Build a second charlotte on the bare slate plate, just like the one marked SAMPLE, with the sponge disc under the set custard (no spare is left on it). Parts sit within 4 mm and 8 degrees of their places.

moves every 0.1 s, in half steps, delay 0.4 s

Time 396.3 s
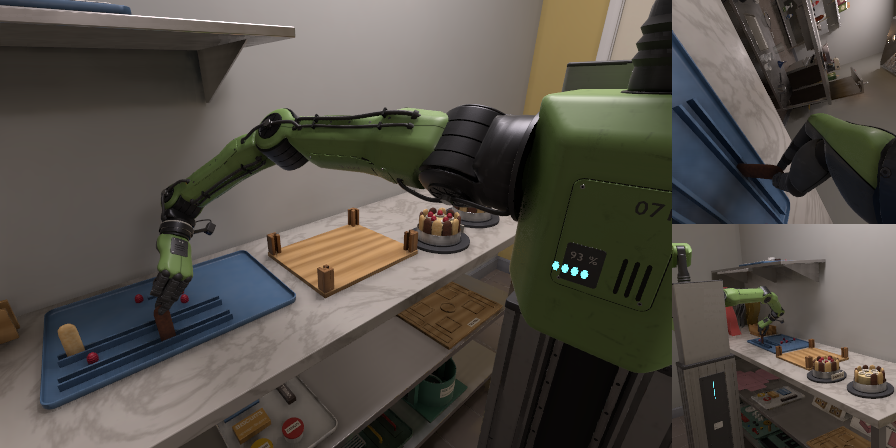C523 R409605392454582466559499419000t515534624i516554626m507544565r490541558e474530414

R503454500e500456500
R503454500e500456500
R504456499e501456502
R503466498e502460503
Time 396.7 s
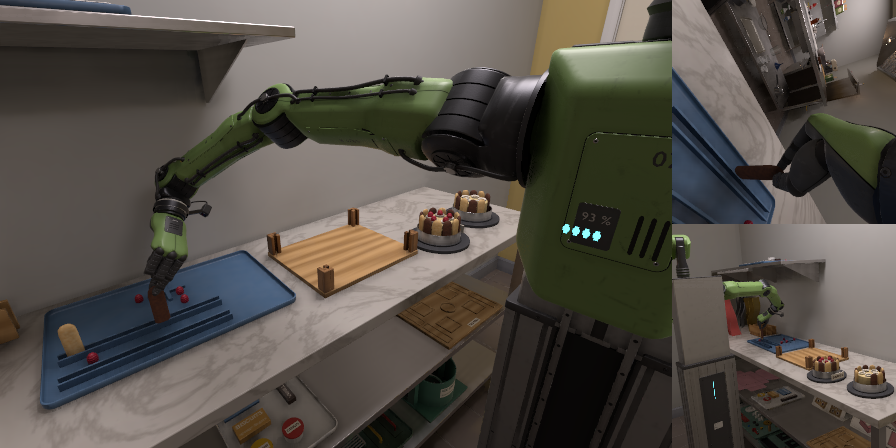C523 R408593392455582466559499419001t515534624i516554626m507545563r490542556e474519414

R502480499e501476502
hold
hold
hold
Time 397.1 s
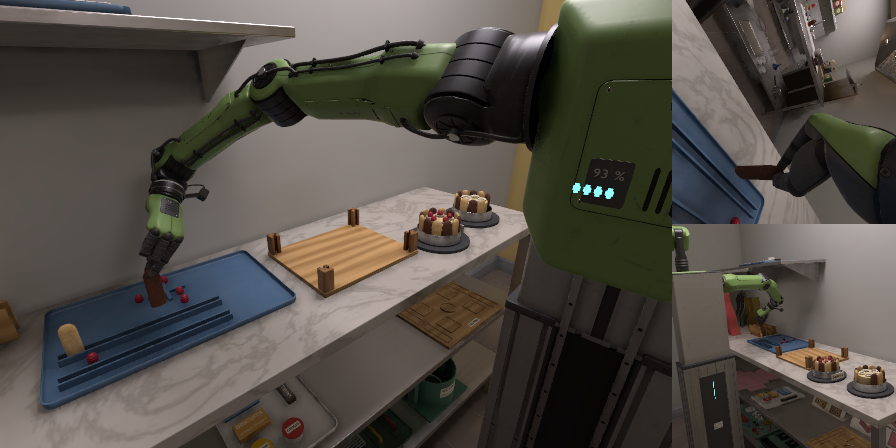C523 R409584392455582466559499419001t515534624i516554626m507545563r490542556e474509414

hold
hold
B499500500
B495500499
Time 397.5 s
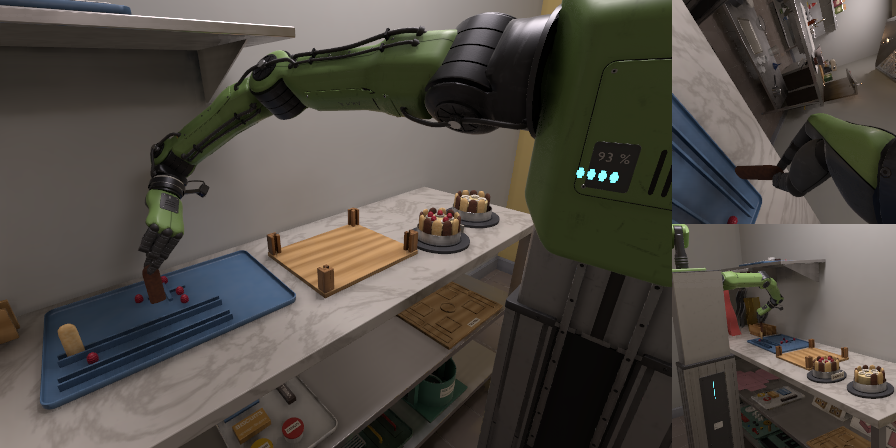C523 R409582392454582466559500419001t515534624i516554626m507545563r490542556e474506414

B490500498
B484500496
R504498502 B479500495
B474500494
B469500494
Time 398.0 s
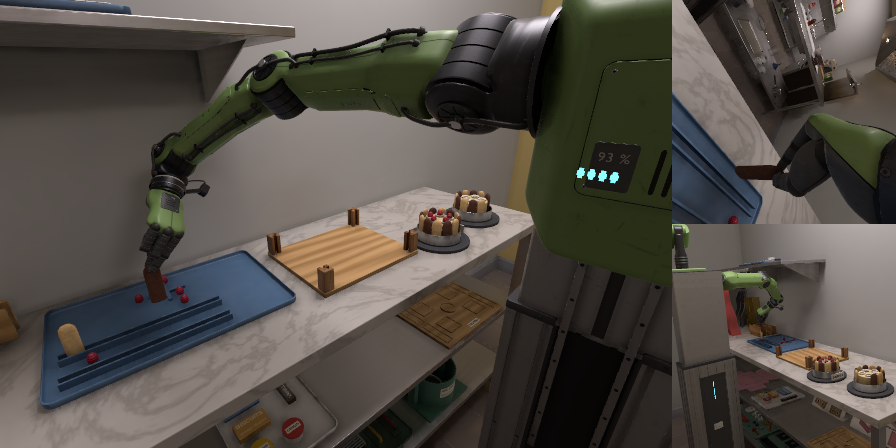C523 R409582393454582467558500419001t515534624i516554626m507545563r490542556e475506415

B464500492
B460500491
B456500490
B451501488
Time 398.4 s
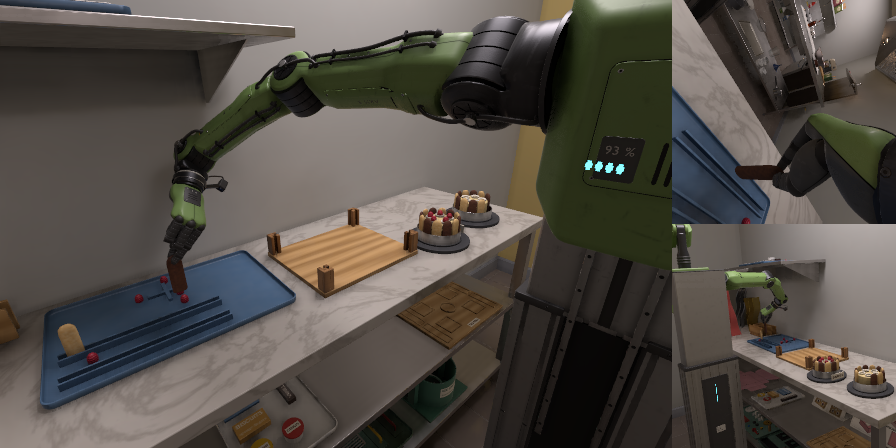C523 R418582402454582467557500418001t515534624i516554626m507545563r490542556e482506422

B447501487
B444501488
B440501488
B436501486
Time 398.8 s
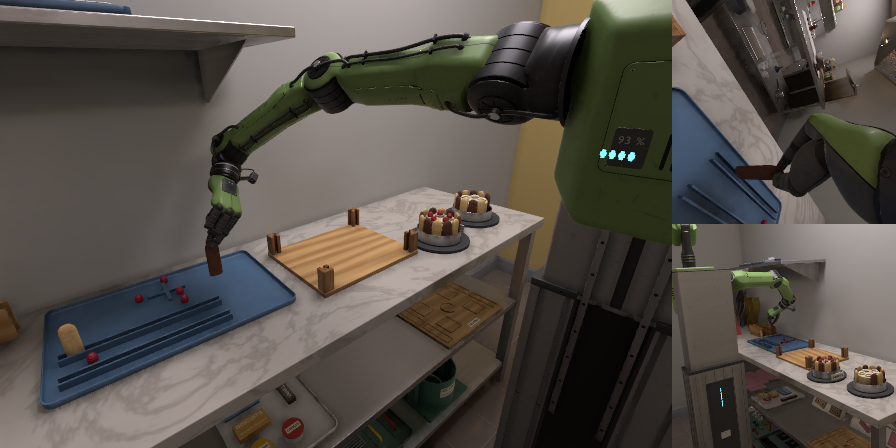C523 R432582419453582469555500416001t515534624i516554626m507545563r490542556e497506436

B434501486
B431501485
B430501484
B428501483
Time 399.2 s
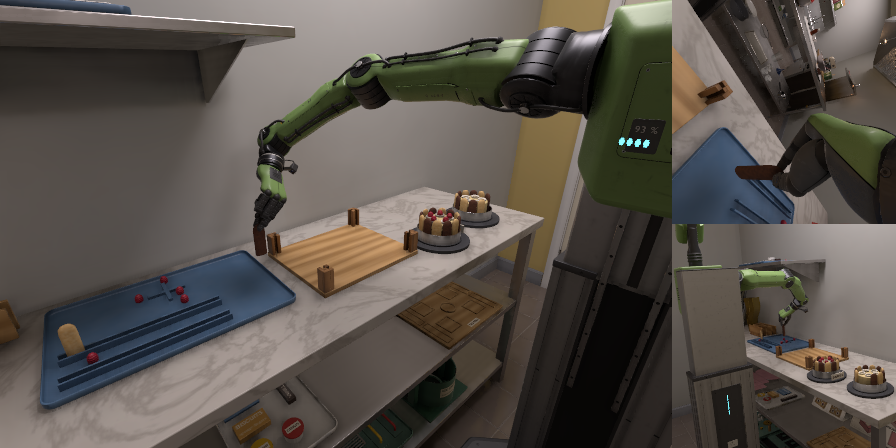C523 R454582442452582471551500414001t515534624i516554626m507545563r490542556e518506455

B427501483
B426501483
B424501483
B424501483
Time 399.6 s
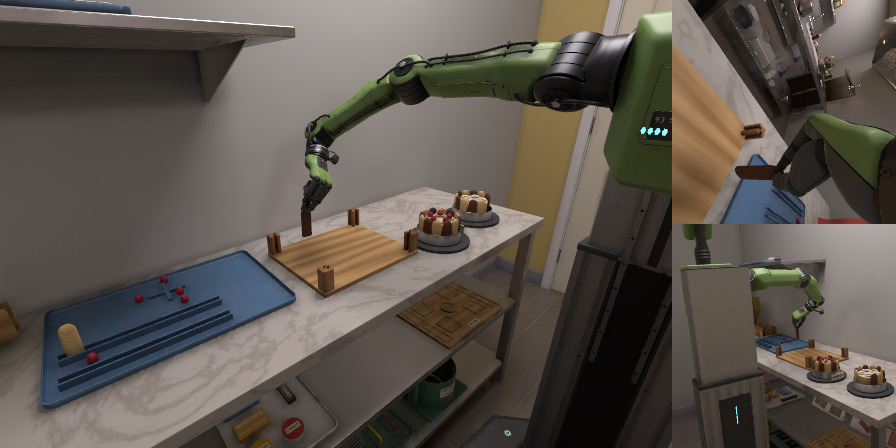C523 R481582467450582473547500412001t515534624i516554626m507545563r490542556e545506477

B424501482
B425501482
B425501482
B426501483
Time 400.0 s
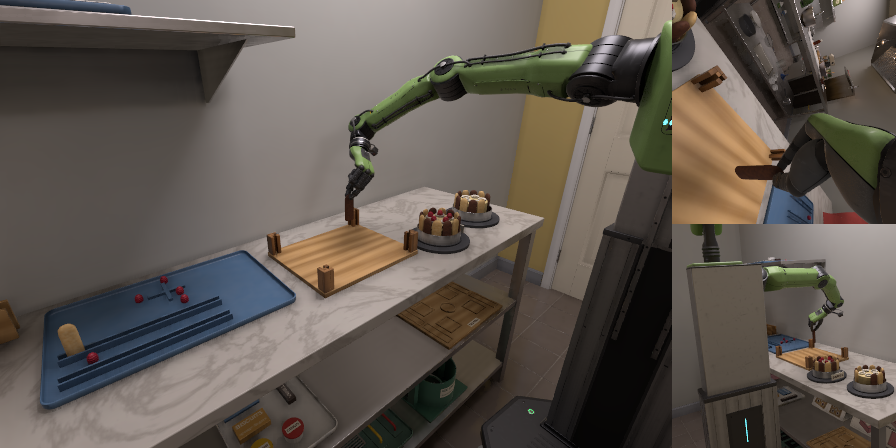C523 R511582494449582475543499410001t515534624i516554626m507545563r490542556e576506500

B428501483
B429501484
B431501484
B434501485
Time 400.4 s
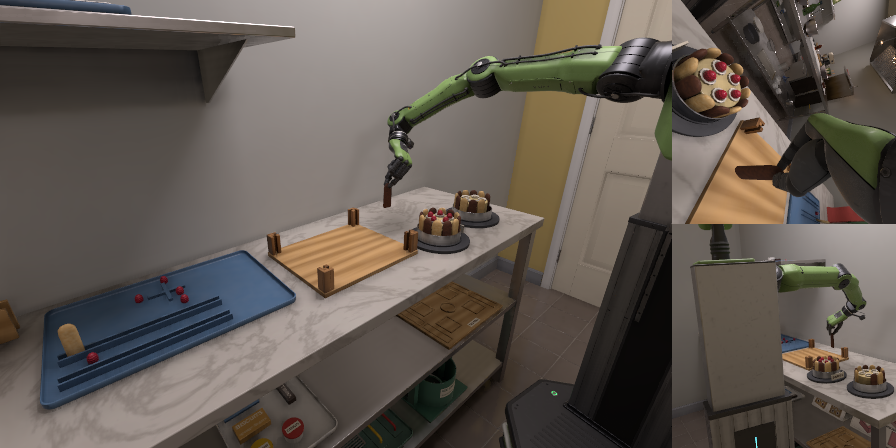C523 R544582519448582478538499407001t515534624i516554626m507545563r490542556e609506522

B437501486
B440501487
B443501487
B446501488
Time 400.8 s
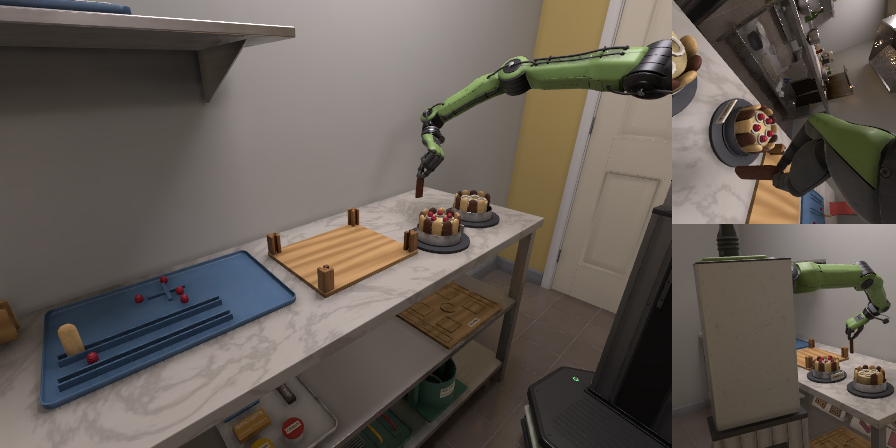C523 R575582541447582481533499406001t515534624i516554626m507545563r490542556e640506541

B451501489
B456501490
B459501492
B464501493
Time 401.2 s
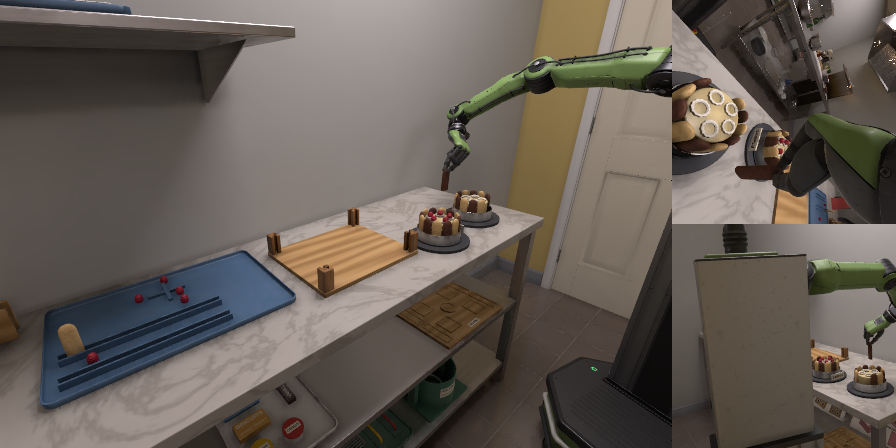C523 R602582558446582483529499404001t515534624i516554626m507545563r490542556e668506556

B468500494
B473500495
B478500496
B484500496
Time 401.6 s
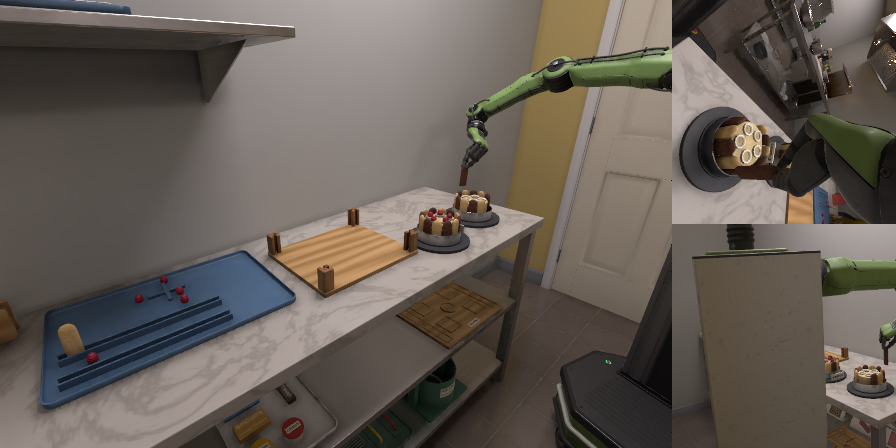C523 R622582570445582484527499404001t515534624i516554626m507545563r490542556e689506567

B489500497
hold
hold
hold
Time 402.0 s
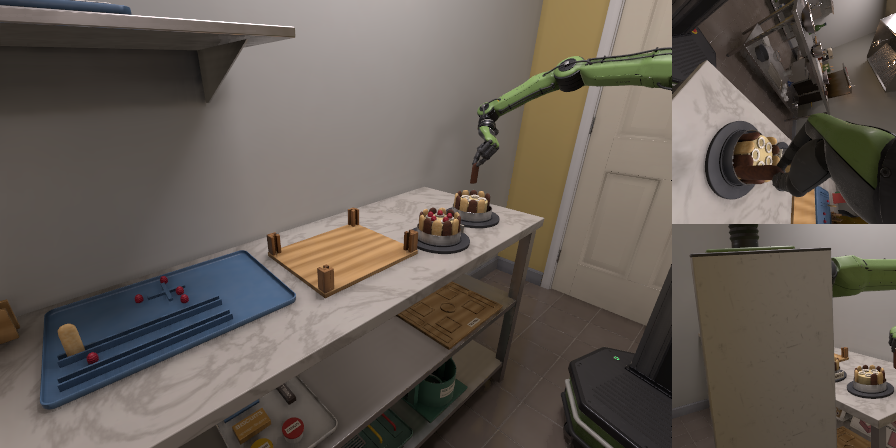C523 R634582576445582485525499403001t515534624i516554626m507545563r490542556e702506572

hold
hold
hold
R498498478499494498500
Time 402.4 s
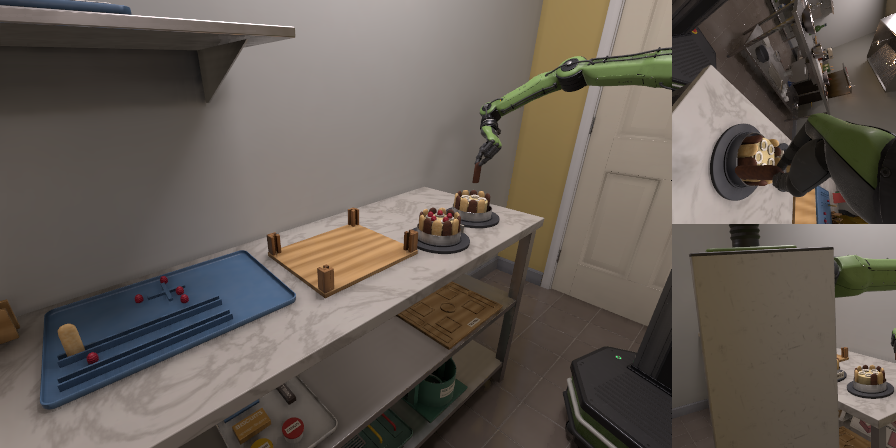C523 R636582577445582485525500403001t515534624i516554626m507545563r490542556e705506574

R495496455496488498500
R491494431496480498500
R490492411496474498500
R493490395496470498500
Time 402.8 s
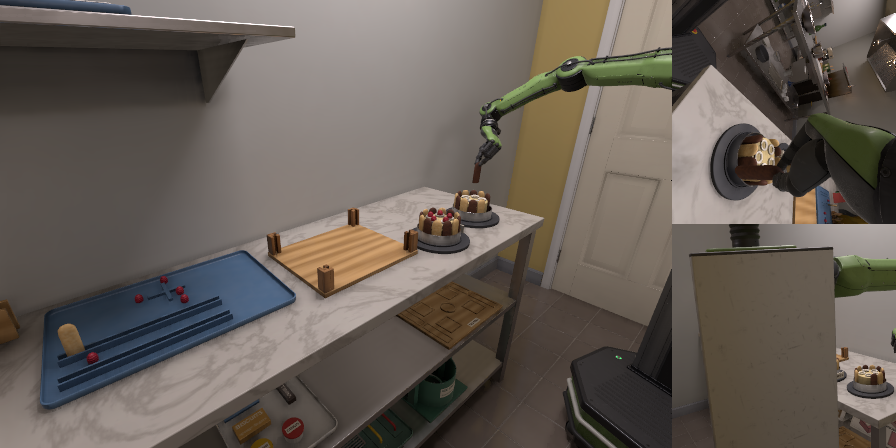C523 R636582577445582485525499403001t515534624i516554626m507545563r490542556e705506574

R498488392496470498500
R502488403498474497500
R503490421499478498500
R505494445500486500500
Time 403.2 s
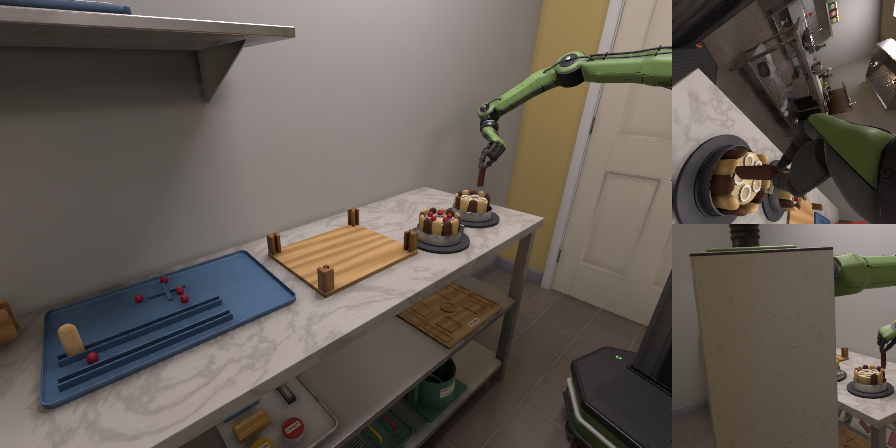C523 R634581561450583474540496409001t515534624i516554626m507545563r490542556e701502572

R503496469498492501500
R502496486498496501500t502512496i502491496r500501499
hold
hold
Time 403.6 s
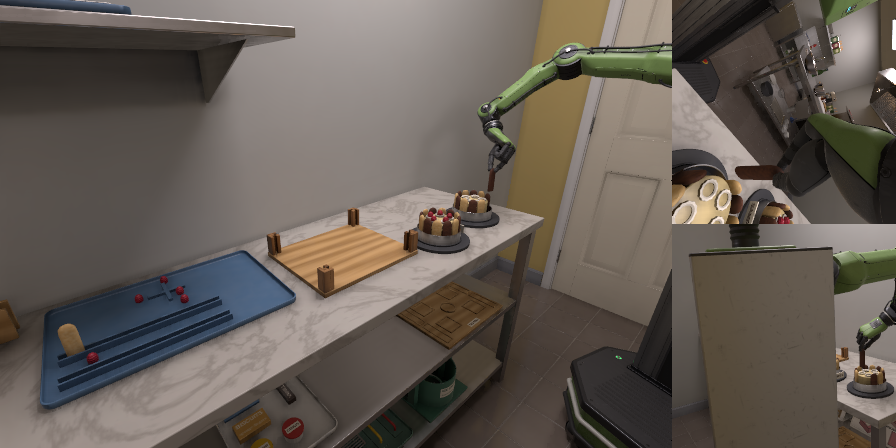C523 R635579541457583465556495417001t515534624i516554626m507545563r490542556e695496567

hold
hold
R502510499e500510500
R502526499e500526500
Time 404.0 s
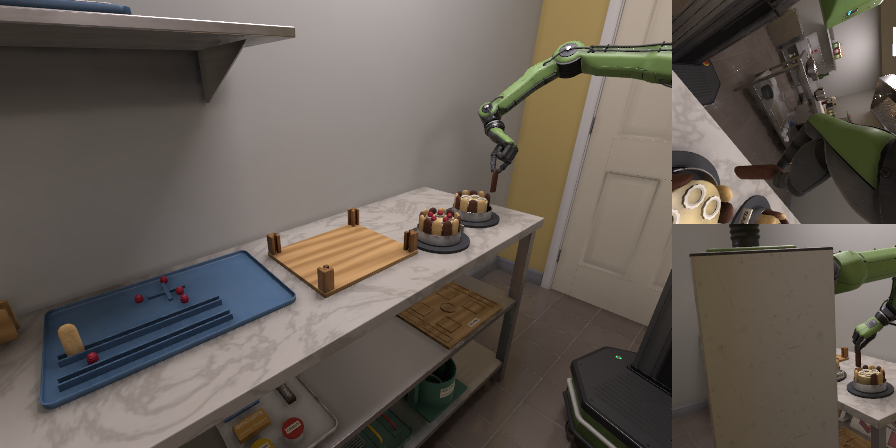C523 R635579538457583464558495419000t515535624i517555626m507545563r490543555e694495566

R500542500e500538500
R498550501e500546500
R498554501e500546500
R500550500e500546500
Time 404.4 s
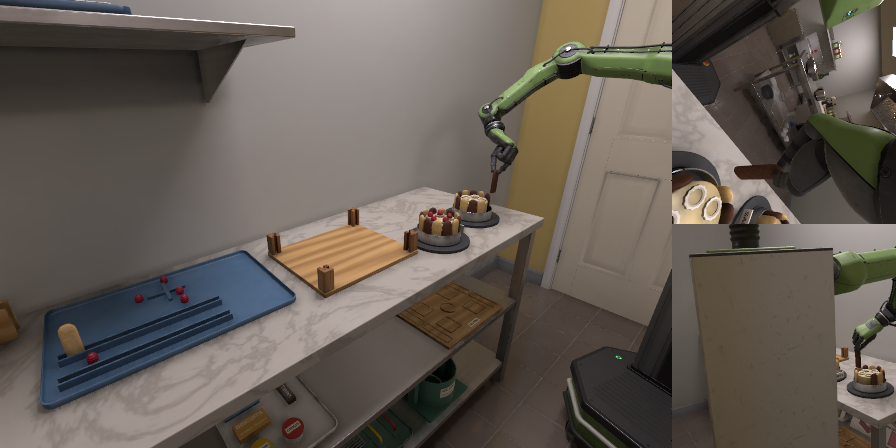C523 R635580538457583463558494419000t515535624i517556626m507545563r490543555e695496566

R499540498e499544498
R497524500e499532498
hold
hold
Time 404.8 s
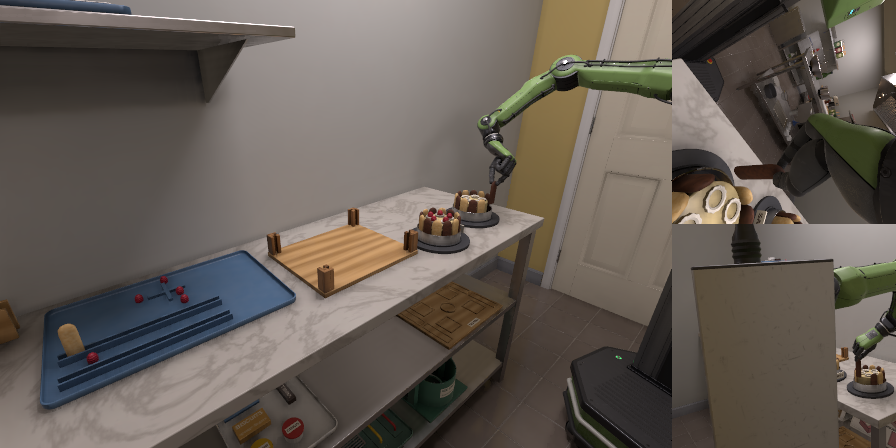C523 R635591538457583464558495419000t515535624i517556626m507545563r490543555e695505567

hold
hold
hold
R497492505
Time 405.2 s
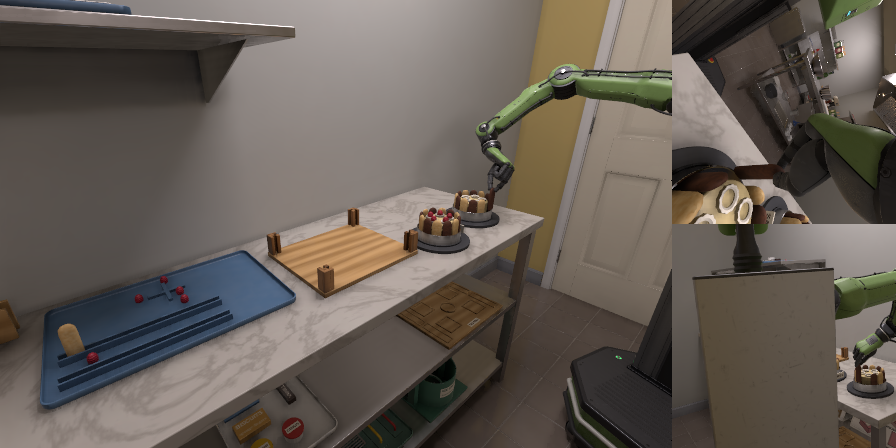C523 R635595538457583463558494419000t515535624i517556626m507545563r490543555e694512566

R492484509
R492480509
R495484507500498500500
R498490504
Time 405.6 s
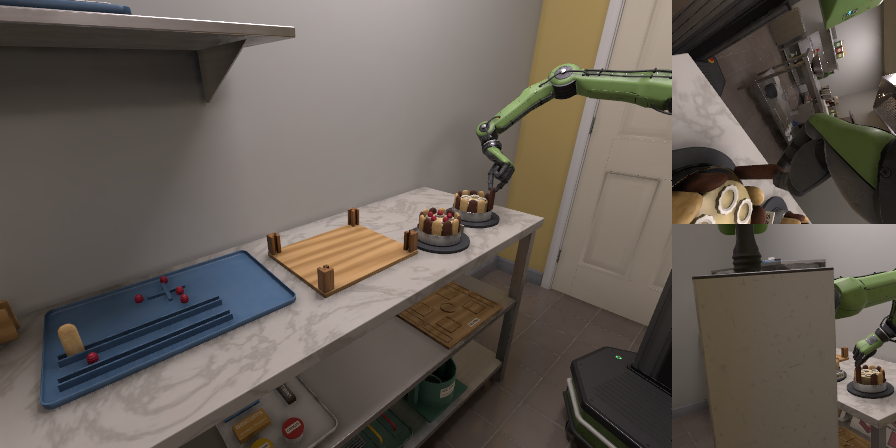C523 R635595539457583463558494419000t515535624i517556626m507545563r490543555e695512566

R498496501
hold
hold
R500502500t503510497i501488496
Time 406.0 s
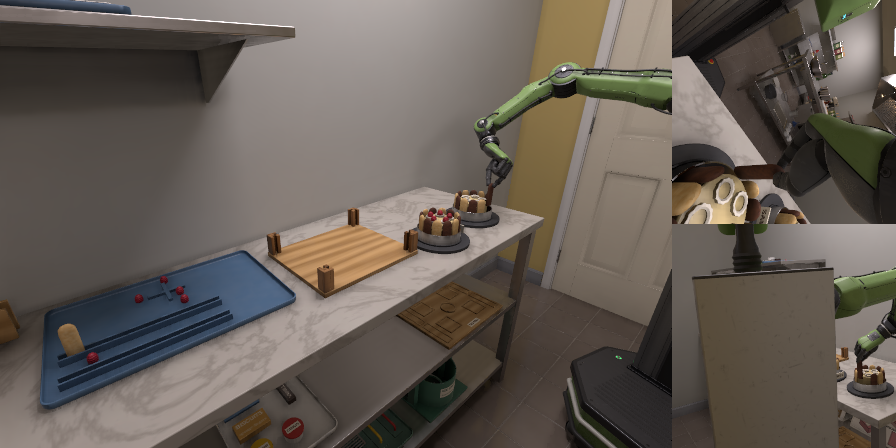C523 R634592540457583463559494419000t515535624i517556626m507545563r490543555e694511566

R500510500e501512502
R502526499e501528502
R500542500e501540502
R498550501e501546502
R500550500e501548502
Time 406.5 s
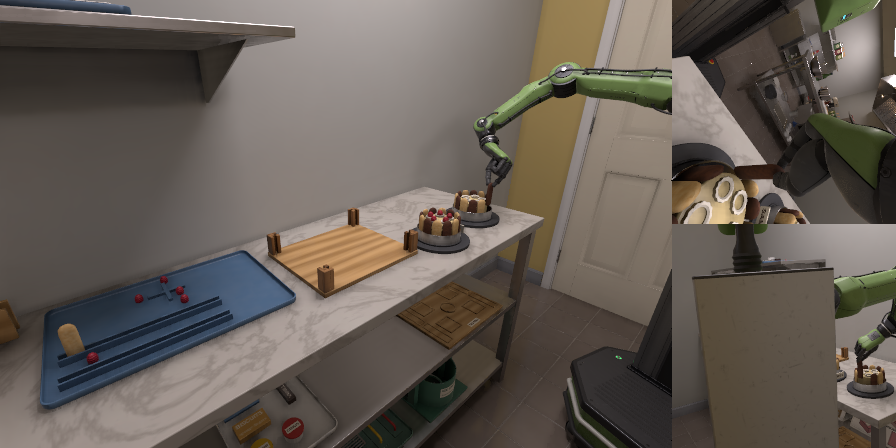C523 R633592540457583463559494419000t516535624i517556626m507545563r490543555e694511566

R499548498e501546502
R499534498e501536502
hold
Rt500509497i501491497
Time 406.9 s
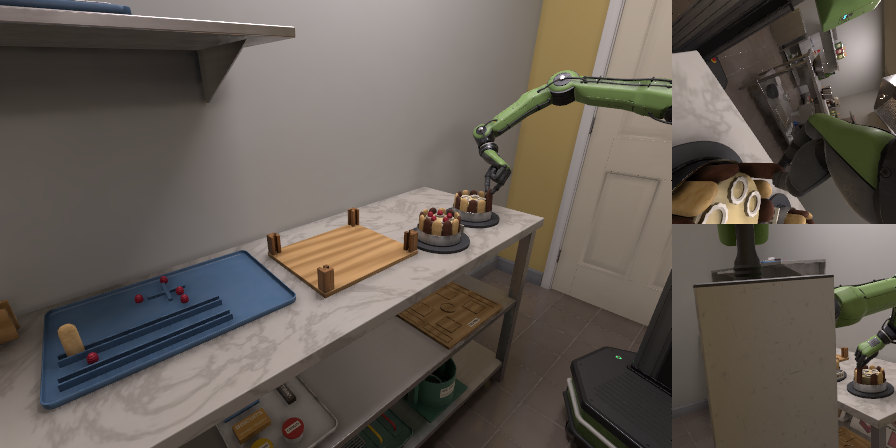C523 R633599541457582463559495419001t516534624i516556626m507545563r490543555e694518566

Rt500506499i501494499m500500501r500500501
Rt499506499m500500503r500499503
Ri501493498r500499504
Rt500505499i501494498r500499502
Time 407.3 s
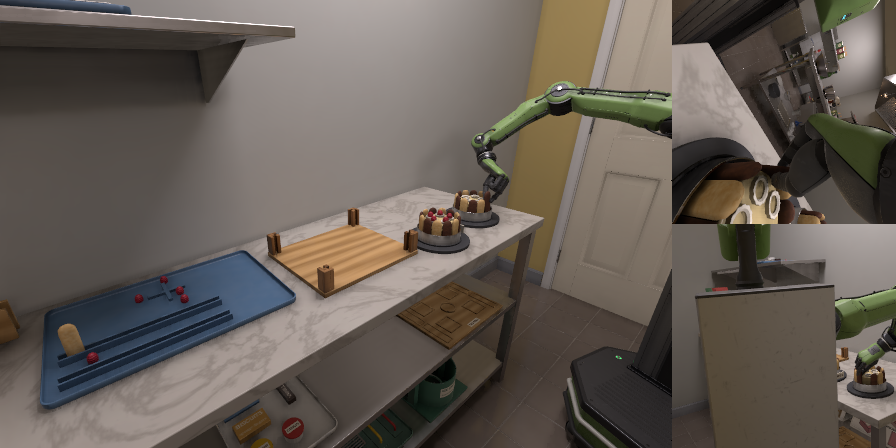C523 R633606541457583463559494419002t517534624i516556626m507545563r490543555e694525566

R500500500t500502499i500498499m500500499r500500499
Rt501500499i500501500m500500498r500501497
Rt501498499i500503500
Rt501497500i500504500
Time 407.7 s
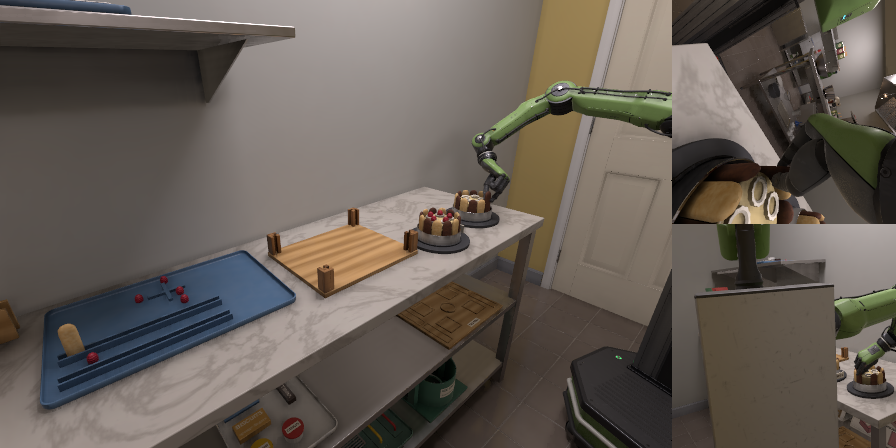C523 R633606540457582463559494419002t516533625i516556627m507545565r490542558e694525566

Rt500496500i499504500
Rt499497500i499506499m500498503r500498504
Rt499501500i499503499m500500504r500497506
Rt499503500i500501499m500499504r500497507
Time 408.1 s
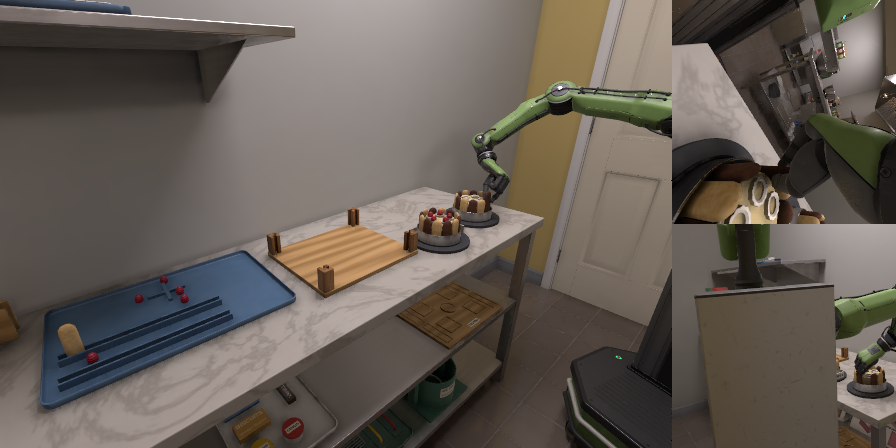C523 R633606540457583463559494419004t516532624i516558627m507545564r490543556e694525566

Rr500499506
Rm500498504r500500504
Ri500499500m500498504
Rr500500501
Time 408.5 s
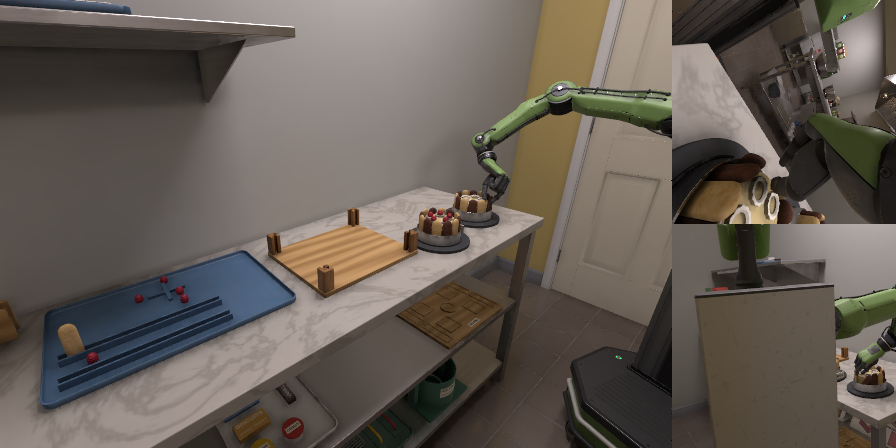C523 R633606540457583463559494419010t516529624i515563626m507544566r490541559e694525566

Rm499500502r500500501
R500490500e501492502
R500474500e501476502
R502460499m500501501e501462502
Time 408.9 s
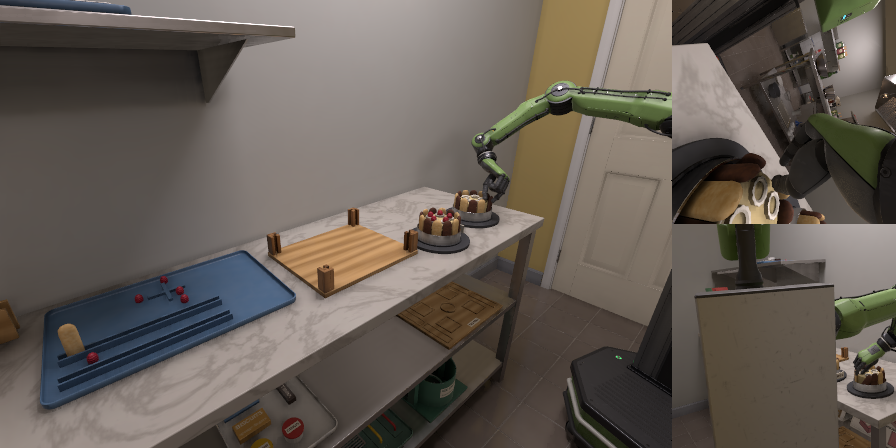C523 R633606540457583463559494419006t515532624i515563625m507542571r490540565e694525566

R502454499e501456502
R502460499m500501501e501460502
R502476499m500501501e501474502
Rm500501501
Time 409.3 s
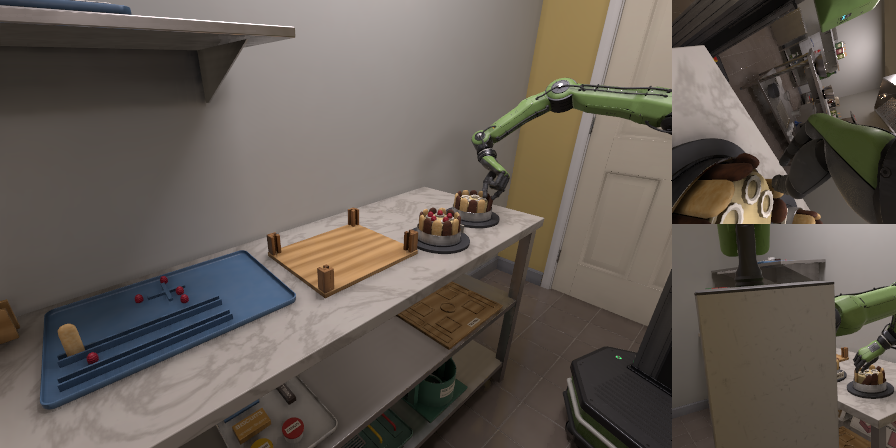C523 R633602541457583463559494419006t515531624i515562625m506542572r490540566e694523566

hold
hold
hold
R500498500
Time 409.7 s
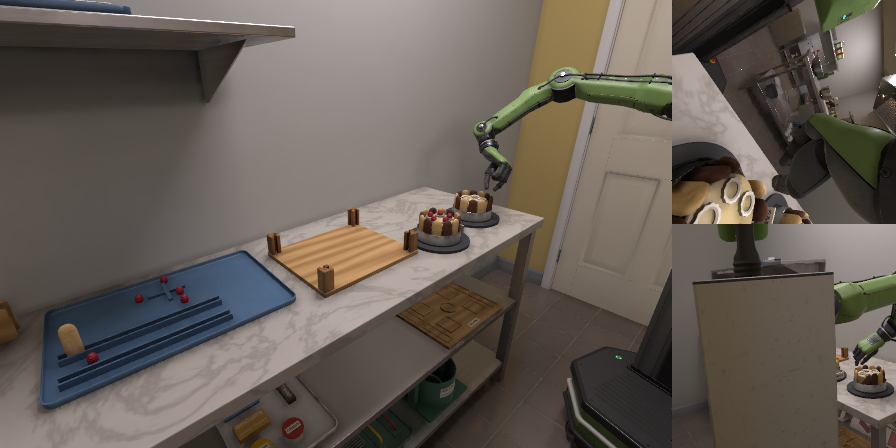C523 R634595540457583463559494419006t515532624i515562625m506543573r490540566e694514566

Rt503501500i500503501m500500501
Rt524510498i499519501m500499511r500499505
Rt544529486i501550494m498525544r499506530
Rt547546471i505567480m495576547r495544553
Rt525555458i508556475m495607515r488596532
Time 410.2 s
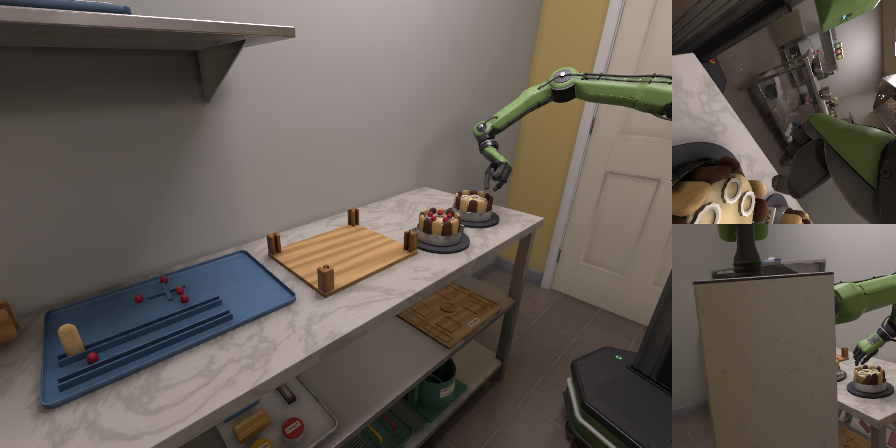C523 R633595540457583463559494419006t515532624i515562625m506543574r490540566e694514566

Rt500547461i509534477m500586485r490595504
Rt490530474i507514487r499559483
Rt494511490i503501500m503505495r503517488
Rt498495505i496481516m501484511r503500500
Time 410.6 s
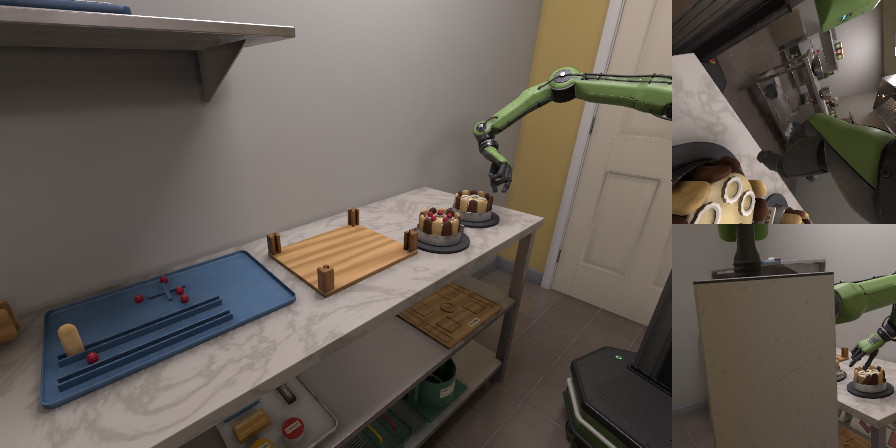C523 R633595540457583463559494419016t558556613i516608622m504566618r489546598e694514566

Rt494479514i491448528m500430519r503465516
Rt483465513i492421522m501402486r505418504
Rt470456503i496432510m502417457r507408464
Rt471463494i501452497m502460453r506440450
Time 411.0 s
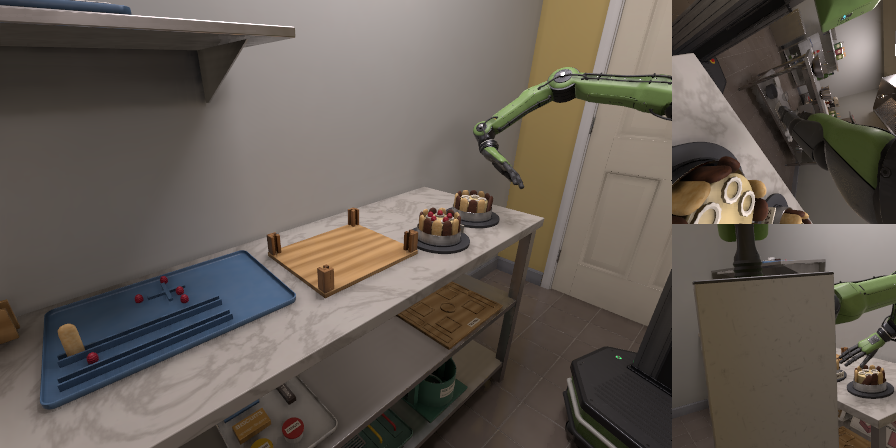C523 R633595540457583463559494419028t560602574i525641600m504650605r481638604e694514566

Rt479475493i501482497r503480462
Rt490489497
Rt495497497i500498499m500500497r500500494
R502500503t497498498i500497499
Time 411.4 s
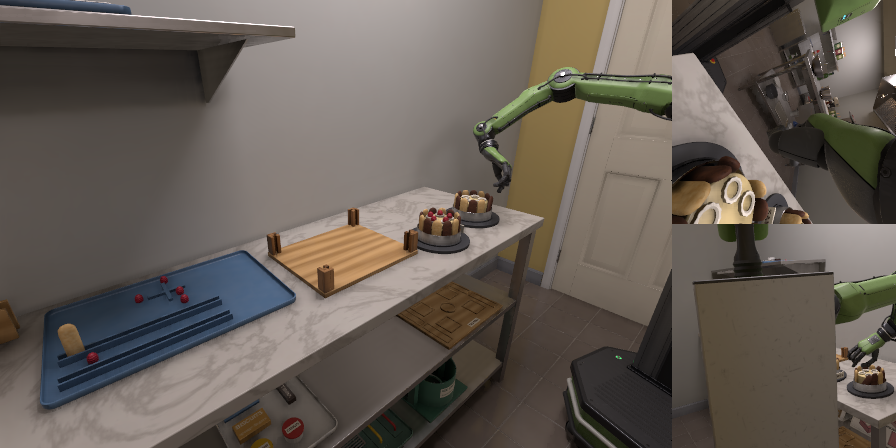C523 R633595540457583463559494419000t544571588i516568628m505552600r487559608e694514566

R507502512497500500500t499499499m500500499
R515504522496498498500t499500499i500501500r500500499
R523506532495498497500t499500499i500501500
R528508542496498495500
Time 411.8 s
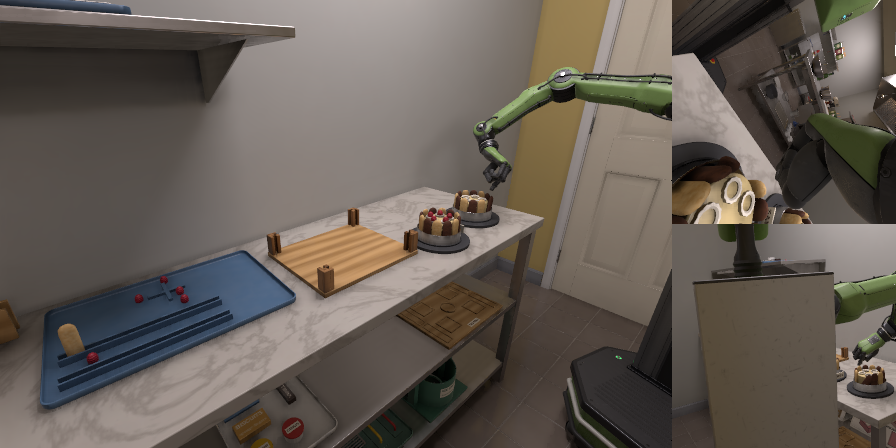C523 R633595540457583463559494419000t523545582i517550625m506543575r490540569e694514566

R532512546496496495500
R532516541i500502501
R528524529i500502501
R519526518501502502500
